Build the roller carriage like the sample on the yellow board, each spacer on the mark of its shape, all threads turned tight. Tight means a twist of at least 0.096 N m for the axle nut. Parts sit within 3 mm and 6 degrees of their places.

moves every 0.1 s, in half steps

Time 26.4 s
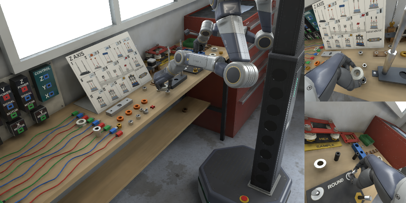C531 R551657645483599500501500600011t515529624i515567625m507545562r490543556l478542551e634622594 L501659556505594534599500486023t515482624i515432626m507456565r490459559l479459553e569607469

R550454530501500503500t500480500i500519500m500499506r500499504l500499503 L592472544500502500500t500490499i501510498r500499499l500499499e518498500
R562460549500498504500t500478500i500520500m500500506r500498507l501498506 L593474547t501489498i502512497m500499499r500499498e509502505
R563478566499498506500i500513500m500500506r500500504 L591474550t501487498i502512497l500499499e500508513
R563496574500498509500m500500505r500500504l500500502 L587476555t501486498i502514497m500499498r499499498l500500499e490518524
R561508578502498510500m500499504r500500502l500500502 L580476563i502513496l500500499e480530539
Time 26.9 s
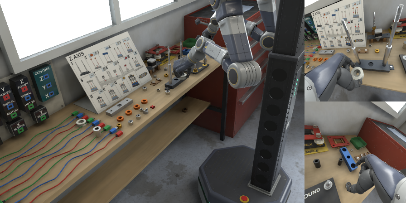C531 R567649659478598499500501600046t515505624i515589625m507544572r490541563l478540557e640620589 L525651570504594534599500486023t515482624i515433626m507455564r490458557l478458552e571609472

R561514580503498508500r500500502 L575476569501502498500e474536556
R559518579501498507500l501499503 L568478574
R559518579501498507500r500499501l501500501 L561478580500504500500
R559522579501498507500r500499501l501500501 L551480586
R556522575501498507500 L539482591498502499500
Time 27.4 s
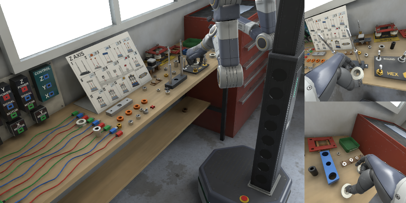C531 R583654682470596499498500600047t515504624i515589625m507543574r490540565l479539559e634621587 L543645591505594534599501484023t515482624i515433625m507455563r490457556l478458551e563619494

R552520566501498507500m500500501 L524488586
R545518554 L510494577500502500500
R535512542501500503500 L505502561t501488498i501511497
R526508529501500503500 L502506541501502498500t501490499i501510498
R513504513 L501504521t501491499i501509498
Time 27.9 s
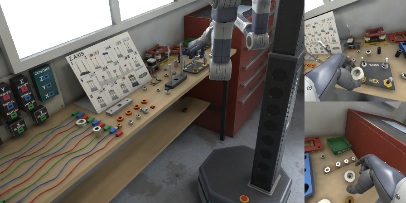C531 R593659696466594498497500600047t515504624i515589625m507543574r490540566l479539559e624622594 L547644611506594533599500483023t515482624i515433625m507455563r490457556l478458551e560622515

Lt500493499i500507499m500501501r500500501l501500501
Li501507499m500501502r500500502
Lm499501503l501501502
Lr500501502
hold
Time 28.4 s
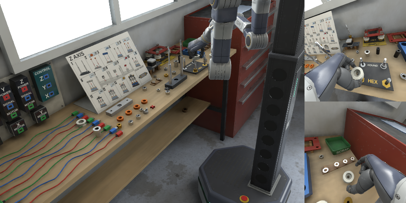C531 R594659697466594499497500600047t515504624i515589625m507543574r490540566l479539559e624622595 L547645612506594533599500483023t515482624i515432626m506456566r490458559l479459553e560622516

hold
R499498497 L498500495
hold
L499498497
hold
hold
